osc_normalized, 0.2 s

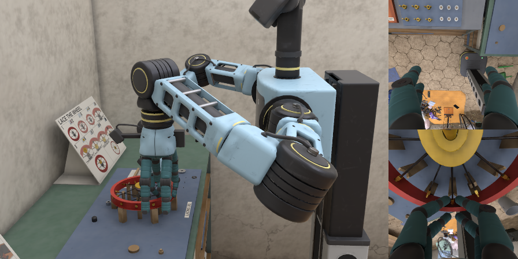R 398 -128 91, -21 12 -97, -51 -86 0, 7, tips 18 -13 131, 19 11 131, -19 11 131, -19 -12 131. L 331 340 334, 0 0 -100, 0 -100 0, 112, tips 19 66 131, 19 -66 131, -19 -66 131, -19 66 131. Base. Camera 202 1058 683, 8 -95 -30, -100 -8 -2

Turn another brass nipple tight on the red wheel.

[-0.003, 0.001, -0.001, 0.004, -0.011, -0.002, 0.83, 0.000, 0.000, 0.000, 0.000, 0.000, 0.000, 0.000, 0.000, 0.000, 0.000, 0.000, 0.000, 0.000, 0.000, 0.000, 0.000, 0.000, 0.000, -1.00, 0.000, 0.000, 0.000, 0.000, 0.000, 0.000, 0.000, 0.000, 0.000, 0.000, 0.000, 0.000, 0.000, 0.000, 0.000]
